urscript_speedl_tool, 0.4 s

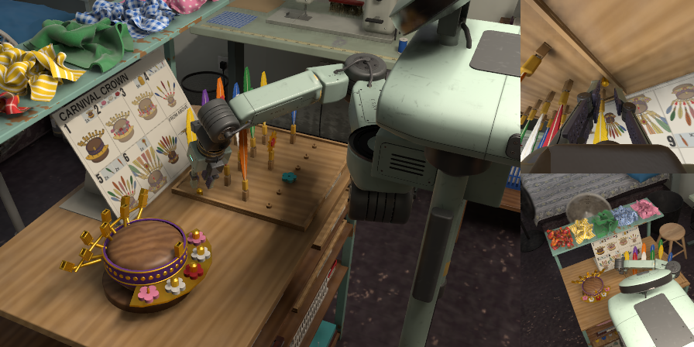R -136 803 1174, -22 88 41, -88 0 -48, 23. Base. Camera 874, 0 56 83, 100 -1 0

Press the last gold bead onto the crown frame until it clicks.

speedl(in_tool([-0.006, -0.010, 0.011, -0.01, -0.03, 0.01]), a=5)
rq_move(206)
set_base([0.000, 0.000, 0.000])
